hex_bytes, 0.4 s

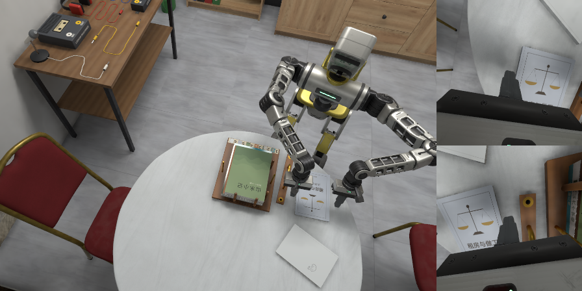R 379 1226 500, 1 98 -18, -98 5 20, 0. L 569 1226 453, -12 94 -33, -98 -5 21, 0. Base. Camera 1269, 3 86 51, 100 -4 0

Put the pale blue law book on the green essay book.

7D67BF949800800800FFF79183A927800800800FFF800800800
